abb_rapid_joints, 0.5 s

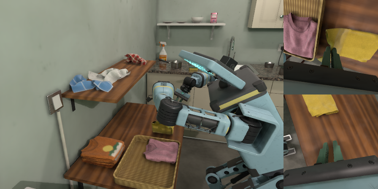R joints 89 88 -56 140 87 -51 -34, 420 -262 878, 42 48 -77, 91 -17 38, 14. L joints 136 15 -92 97 101 -99 82, 474 46 911, 0 17 -98, 0 -98 -17, 5. Torso joints 308. Base. Camera 321 1062 1491, 24 -90 -37, -97 -26 -1
T_ROB_R: MoveAbsJ [89.4,88.4,-56.4,140.0,87.4,-50.8,-34.5], vmax, fine, tool0;
T_ROB_R: g_MoveTo 14.2;
T_ROB_L: MoveAbsJ [136.1,15.1,-92.2,97.3,100.8,-99.5,81.8], vmax, fine, tool0;
T_ROB_L: g_MoveTo 4.7;
Set_torso [308.0];
Set_base [0.0,0.0,0.0];

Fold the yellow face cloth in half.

T_ROB_L: MoveAbsJ [135.7,6.2,-92.1,89.4,100.4,-100.7,82.3], vmax, fine, tool0;
T_ROB_L: g_MoveTo 1.6;
Set_base [0.0,-0.1,0.0];
